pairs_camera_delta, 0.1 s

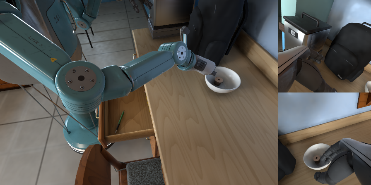R 254 -107 616, 29 -11 95, 88 43 -21, 33, tips 15 24 124, 21 71 125, 4 73 125. L 23 -410 731, 70 71 4, -54 56 -62, 96, tips 15 12 123, 21 -106 124, 4 -106 125. Camera 736, -7 -63 -77

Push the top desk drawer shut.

R: position x=-53 y=+16 z=+9 rotation rx=+5.1 ry=-1.7 rz=+4.1 grip=+1 thumb thumb_x=+0 thumb_y=-1 thumb_z=+0 index index_x=+0 index_y=+0 index_z=+0 middle middle_x=+0 middle_y=-1 middle_z=+0 | L: position x=+0 y=+0 z=+0 rotation rx=+0.0 ry=+0.1 rz=-0.1
